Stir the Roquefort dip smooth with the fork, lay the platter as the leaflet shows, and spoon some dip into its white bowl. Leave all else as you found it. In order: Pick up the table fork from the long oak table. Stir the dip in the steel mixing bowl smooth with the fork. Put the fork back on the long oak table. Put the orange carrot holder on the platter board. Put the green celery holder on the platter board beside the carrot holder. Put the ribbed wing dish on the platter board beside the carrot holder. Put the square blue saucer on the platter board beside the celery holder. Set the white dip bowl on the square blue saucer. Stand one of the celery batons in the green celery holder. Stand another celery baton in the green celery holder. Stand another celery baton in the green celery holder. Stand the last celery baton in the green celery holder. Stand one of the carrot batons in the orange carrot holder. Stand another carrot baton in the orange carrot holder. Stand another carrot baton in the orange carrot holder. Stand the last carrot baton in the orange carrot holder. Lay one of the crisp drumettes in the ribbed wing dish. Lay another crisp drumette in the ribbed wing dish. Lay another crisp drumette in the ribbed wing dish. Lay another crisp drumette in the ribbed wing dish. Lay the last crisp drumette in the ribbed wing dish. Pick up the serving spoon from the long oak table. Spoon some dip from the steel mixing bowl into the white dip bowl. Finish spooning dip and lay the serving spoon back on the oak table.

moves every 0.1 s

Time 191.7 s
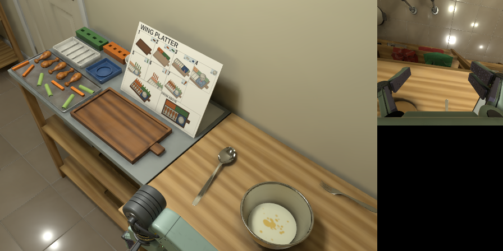C547 R478722341500600500417500556120e540704291

hold
R500498500
R500494500e500494500
R500489500e500488500
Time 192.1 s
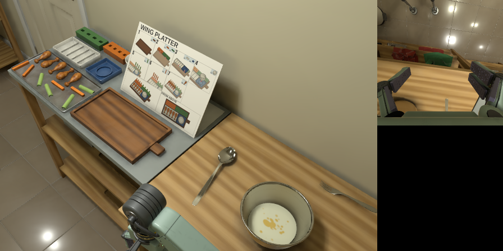C547 R478720341500600500417500556120e539703291

R500484500e501483500
R500479500e500479500
R500474500e499477500
R500473500e498476500
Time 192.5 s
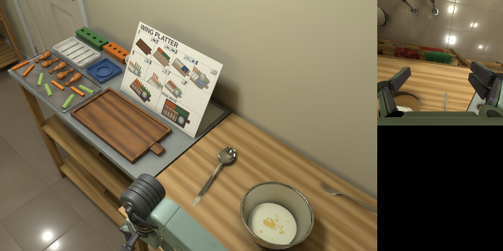C547 R478710341500600500417500556120e539695291

R500477500e499478500
R500479500e500479500
R500480500e500480500
R500480500e500480500
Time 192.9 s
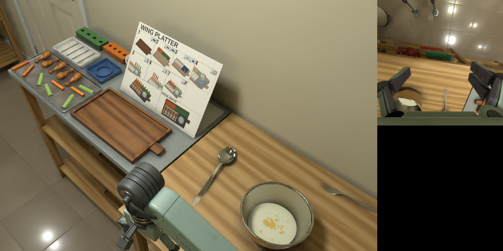C547 R478701341500600500417500556120e539685291

R500479500e500479500
R500479500e500479500
R500480500e500479500
R500480500e500480500
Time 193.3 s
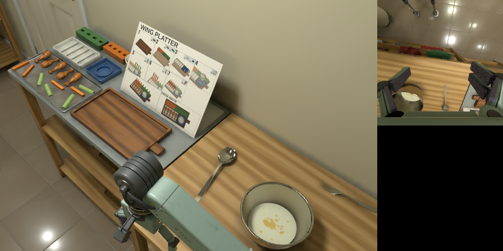C547 R478692341500600500417500556120e539676291

R500481500e500480500
R500481500e500481500
R500481500e500481500
R500481500e500481500
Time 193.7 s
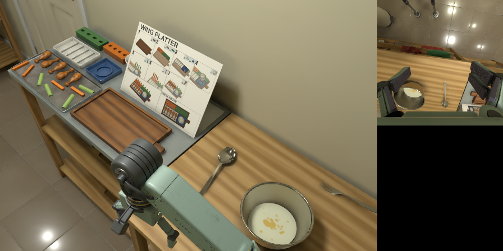C547 R478684341500600500417500556120e539668291

R500481500e500481500
R500481500e500481500
R500481500e500481500
R500483500e501482500
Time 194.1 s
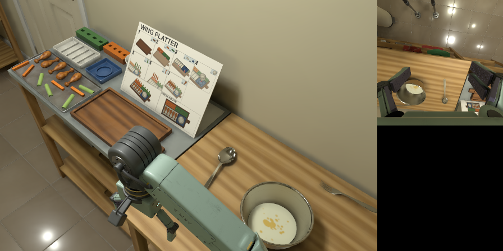C547 R478676341500600500417500556120e539660291

R500487500e503483500
R500492500e502489500
hold
hold
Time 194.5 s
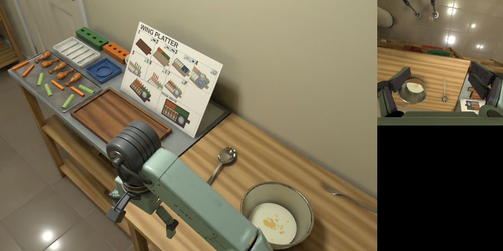C547 R478673341500600500417500556120e540655291

hold
R500499500
hold
B502499499
B509495496
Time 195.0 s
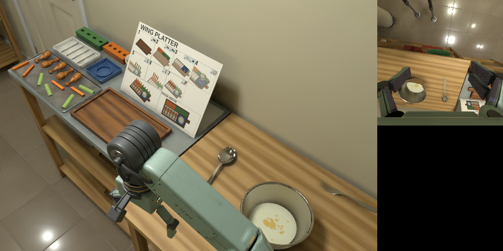C547 R479673341500600500417500556120e540655291

B521488491
B534480485
B543474480
B550470477
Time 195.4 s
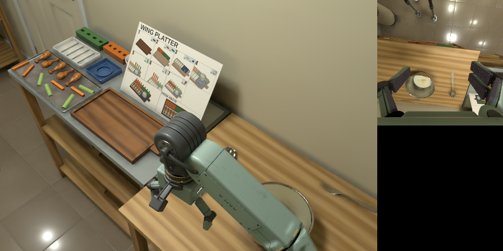C547 R502673347500600500420500560120e557655294

B552470477
B551470477
B546473479
B540476482
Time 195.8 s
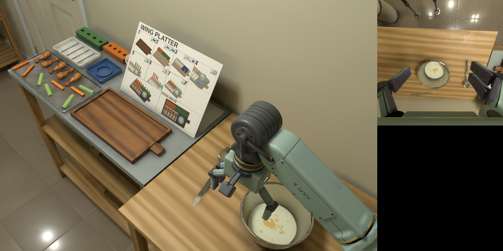C547 R534673354500600500424500565120e586655297

B529483486
B517490492
hold
hold
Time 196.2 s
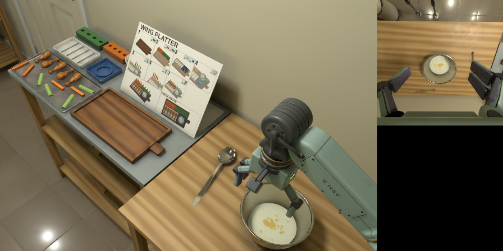C547 R544673355500600500426500567120e598655297

hold
hold
hold
hold
hold
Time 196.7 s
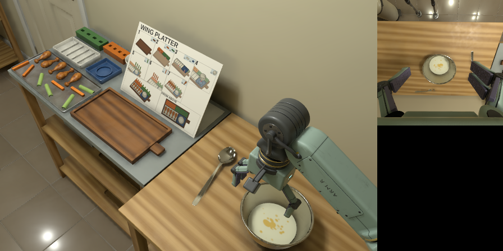C547 R543673355500600500426500567120e597655297

R503502501500504500460
R507505503500509500460
R513508506500518500460
R519512509500527499460e504500492
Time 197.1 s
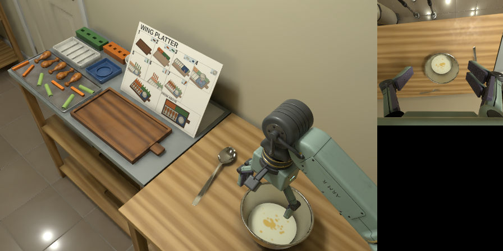C547 R546675357500600500436500577108e598655295

R526516513500536499460e506502491
R531520515500542499460e507503490
R534522516500546499460e508505492
R534522516499548499460e510512499
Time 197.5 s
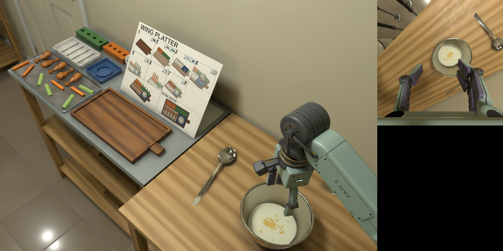C547 R559683363501600499491501600072e601656292

R534522516499548500460e509512500
R535523516500549500463e509515502
R535523516500548499500e507510500
R535523517499549499500e503504500
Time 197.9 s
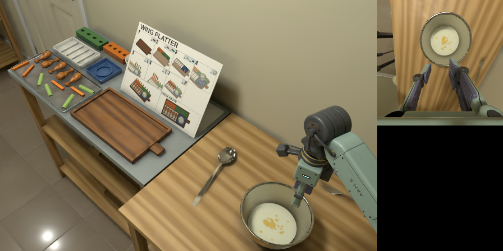C547 R573693370500600497559503581036e604662293

R534522517499548499500e505510503
R534522516500548500500e506513505
R534523516500549500500e504509504
R534522516499549500500
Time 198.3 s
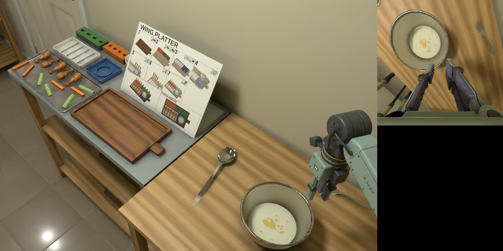C547 R588703377497600496598504521026e606666294

R533522517500548500500
R534522517500548500500
R534522516500548500500
R535523517500549500500
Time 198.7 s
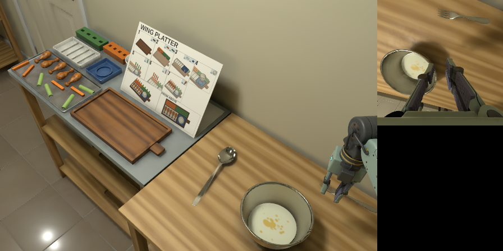C547 R603712384494600498587504451026e606668297

R534522517501548500500
R534522517501548500500
R534522517501548501500
R534522517501548501500
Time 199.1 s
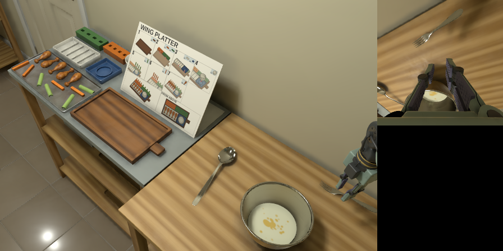C547 R618722392492600503533505406026e606673302

R533522517501547500500
R530519515501542499500
R525516513501536499500
R520513511502530500500
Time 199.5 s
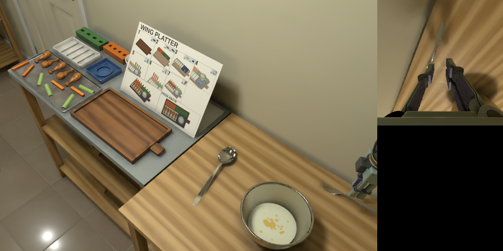C547 R631731398495600507471505405026e605678309

R515510508501522500500
R512507506501517499500
R508505505501511499500
R505503503500507500500
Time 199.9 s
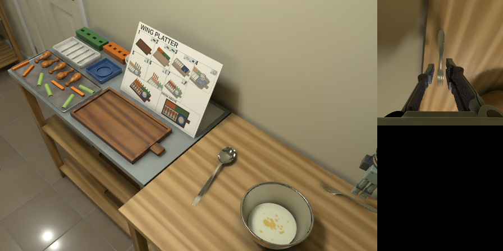C547 R636734401498600510446507416026e604681312

R503502502500504500500
hold
R501500500500501499500
hold
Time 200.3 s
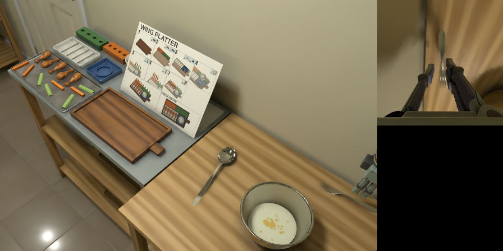C547 R637735402498600509443507418026e603682313

R500500500500500500500
hold
hold
R499504500500501500500
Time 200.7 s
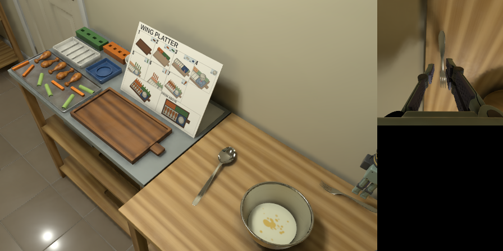C547 R637735402498600509443507418026e603682313

R499510499
R500518499500502500500
R500523500
R499524500500501500500
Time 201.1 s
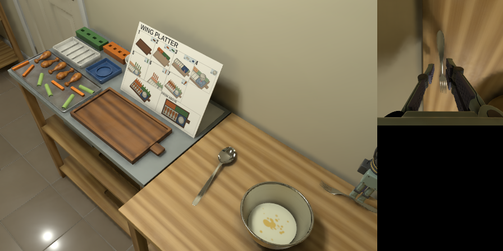C547 R637741401499600509441507420026e605684311

R500521500
R500515500
R500509500
R500504500
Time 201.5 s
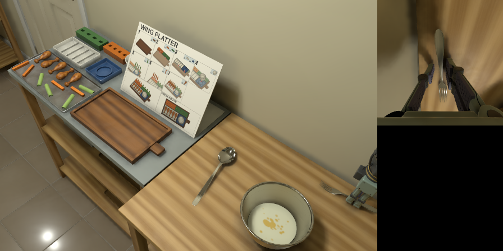C547 R637748401499600509441507420026e606687311

hold
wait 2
R500500500
R500501500
R500502500
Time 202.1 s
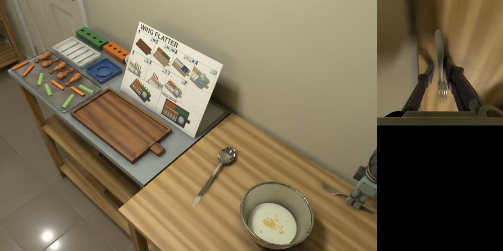C547 R637749401499600510441507420026e606687311

R500503500
R500503500
R500500500
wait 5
R500500500500500500474
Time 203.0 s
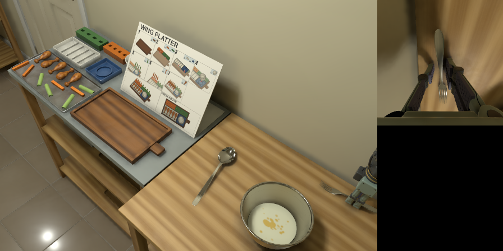C547 R637749401499600509441507420026e606687311

hold
hold
hold
hold
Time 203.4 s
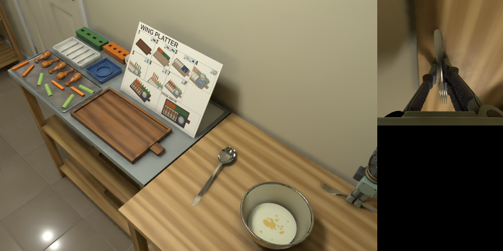C547 R637749401499600509441507420011e606687311

hold
hold
hold
hold
hold
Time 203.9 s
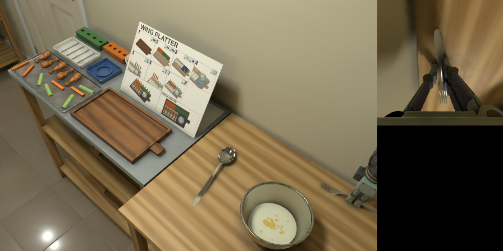C547 R637749401499600509441507420011e606687311

R500490500
R498479500500498500500
R489471503500490500500
R480469506500480499500
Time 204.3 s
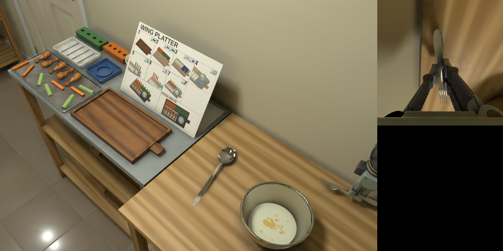C547 R634740402498600510449507414011e605684311

R472469509500472498500
R468471510500468498500
R465472510500466498500
R465474507500466498500
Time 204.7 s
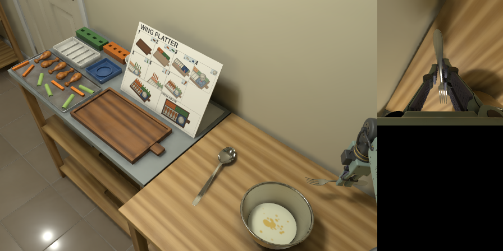C547 R620728406497600509494508401011e601678313

R463475503500465496500
R462476500501465495500e498488494
R461477496502466494500e504493489
R460479492503467494500e509498486
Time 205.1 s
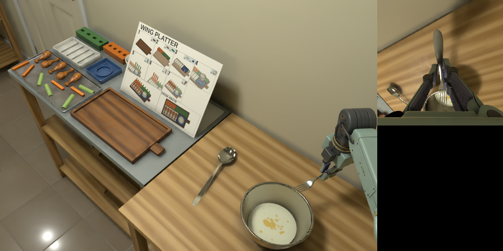C547 R603718405501599510545509411011e601673311

R460481488504467494500e513503483
R458481486506466494500e514505482
R459483486507468494500e511501481
R459483486507468495500
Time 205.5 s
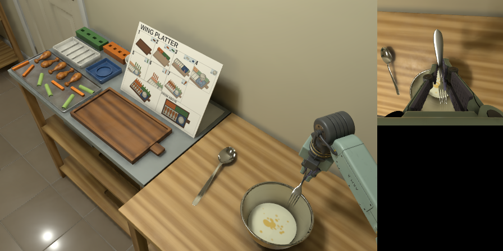C547 R585710399504598521582509444011e606673303

R459482486508468496500
R459483486508468498500
R464486487507472499500
R470491489506477500500
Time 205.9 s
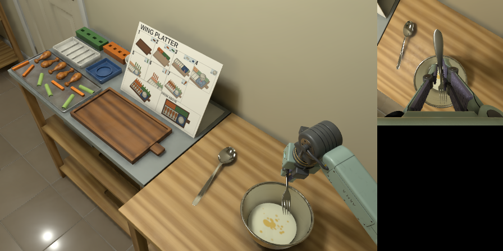C547 R569703393496594533599509486011e609673296

R478504493505483500500
R486516496503489501500
R493519498501494501500
R497516499
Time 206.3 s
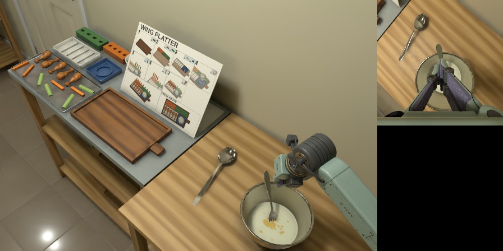C547 R564708391491593536600509501000e612678294

R499509500
hold
hold
R500500500
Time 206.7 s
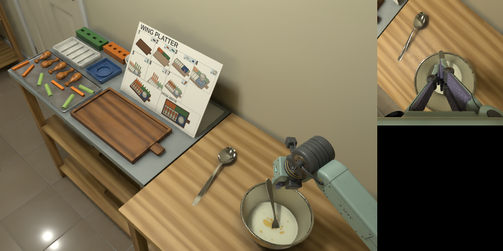C547 R564710391491593535600510501000e612679294

hold
hold
hold
hold
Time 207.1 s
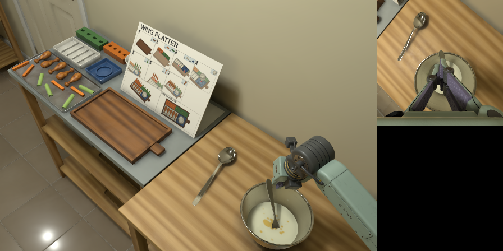C547 R564710391491593535600510501000e612679294

hold
R500501499500500500534
R500504497501500499500
R500509494503500499500
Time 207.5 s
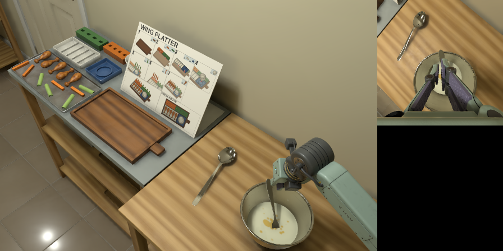C547 R564711390491593537600509501008e613679294

R500517488506499498500
R501522483508499497500
R501523482508499497500
R501520486506500498500
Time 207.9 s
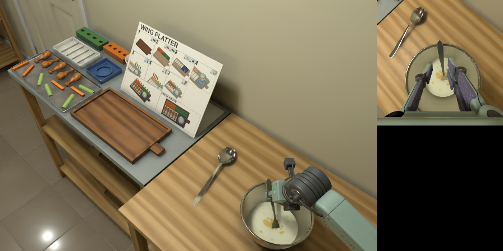C547 R564720384494588546600505503034e618684284

R500515490504500499500
R500510493503499500500
R500505496
R500502498501500500500
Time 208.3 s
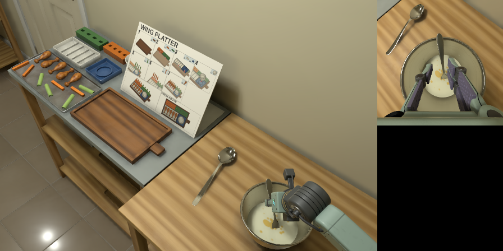C547 R564724381494587550600504504034e620688279

hold
hold
R500500500
hold
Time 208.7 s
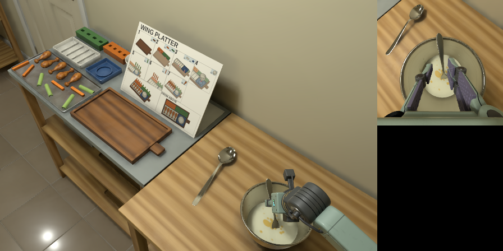C547 R564724381495586550600504503034e620688278

hold
R501504502500499500500
R502509505500498500500
R503514508500496500500
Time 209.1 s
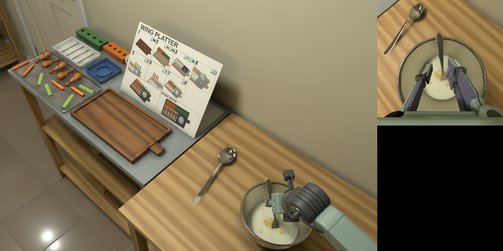C547 R565726382494586550600504505034e620689279

R503518510500495500500
R502519510
R500517510
R499512507
